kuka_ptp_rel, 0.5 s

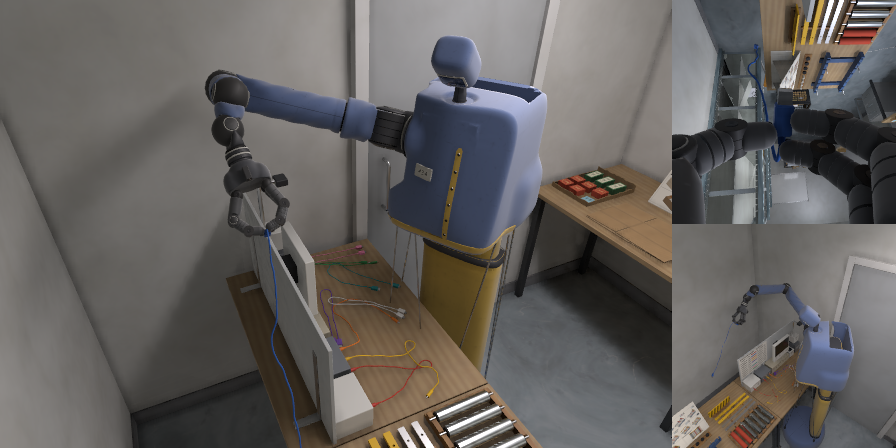R joints 115 54 -90 110 -56 25 14, 773 -126 745, 25 65 -71, -87 47 12, 6, tips 0 -18 160, 15 15 159, -15 7 161. Torso joints 928. Base. Camera 1395 586 1389, -64 -52 -56, -62 79 -3

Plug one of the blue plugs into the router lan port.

PTP_REL {A1 2.26, A2 -3.97, A3 5.77, A4 -5.82, A5 3.20, A6 2.11, A7 3.86}
GRIP(0.0)
SET_thumb({thumb_x 0.0, thumb_y -1.9, thumb_z 2.1})
SET_index({index_x 0.0, index_y 2.1, index_z 1.9})
SET_middle({middle_x 0.0, middle_y 2.3, middle_z 1.4})
